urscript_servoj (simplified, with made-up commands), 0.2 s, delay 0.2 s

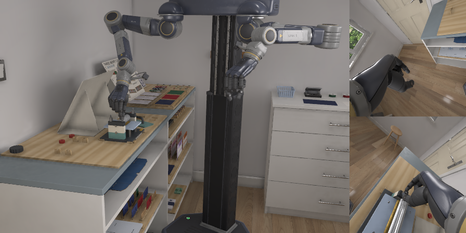R joints 71 91 -136 115 18 -23 71, 393 -248 131, 0 0 -100, 92 38 0, 2, tips 15 35 124, 16 60 125, 6 45 63, -10 42 56, -22 42 51. L joints 96 87 -91 124 82 -54 9, 387 299 294, 0 0 -100, -94 34 0, 12, tips 15 -28 124, 15 -66 125, 6 -44 74, -10 -40 66, -22 -39 59. Torso joints 741. Base. Camera 1521 850 569, -78 -56 -27, -58 81 1
right: servoj([1.2372, 1.5889, -2.3742, 2.0049, 0.3147, -0.4041, 1.2450])
right: rq_move(248)
right: set_thumb([0.015, 0.035, 0.124])
right: set_index([0.016, 0.060, 0.125])
right: set_middle([0.006, 0.045, 0.063])
right: set_ring([-0.010, 0.042, 0.056])
right: set_little([-0.022, 0.042, 0.051])
left: servoj([1.6838, 1.5265, -1.5858, 2.1591, 1.4261, -0.9470, 0.1599])
left: rq_move(223)
left: set_thumb([0.015, -0.028, 0.124])
left: set_index([0.015, -0.066, 0.125])
left: set_middle([0.006, -0.044, 0.074])
left: set_ring([-0.010, -0.040, 0.066])
left: set_little([-0.022, -0.039, 0.059])
set_torso([0.741])
set_base([0.000, 0.000, 0.0000])

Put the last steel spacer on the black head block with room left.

right: servoj([1.2416, 1.5603, -2.3805, 1.9871, 0.2981, -0.4053, 1.2379])
right: rq_move(255)
right: set_thumb([0.015, 0.042, 0.122])
right: set_index([0.017, 0.052, 0.123])
right: set_ring([-0.010, 0.043, 0.056])
right: set_little([-0.021, 0.042, 0.051])
left: rq_move(222)
left: set_ring([-0.010, -0.041, 0.065])
left: set_little([-0.021, -0.039, 0.059])
